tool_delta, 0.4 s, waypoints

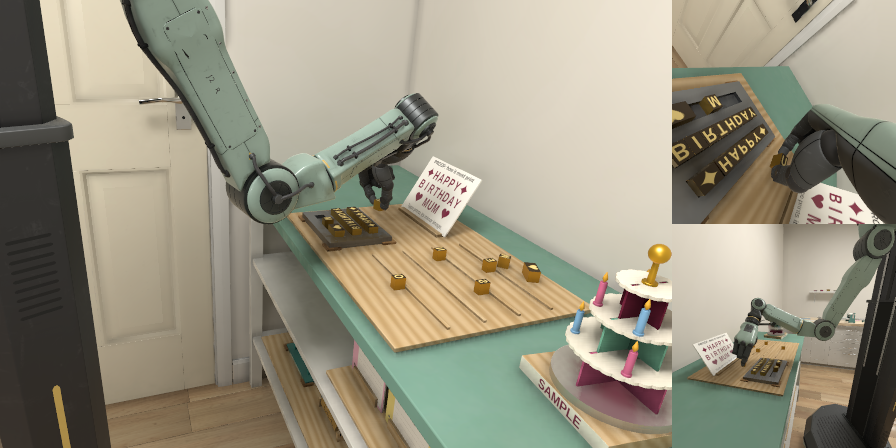R 125 387 1117, 20 96 19, -58 -4 81, 7, tips 20 37 148, 22 74 150, 8 53 81, -13 49 72. Base. Camera 452, 2 38 93, 100 -6 0

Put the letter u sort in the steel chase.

R530509470513497556493t501509498i501492498m500501496r500501497 B500500500
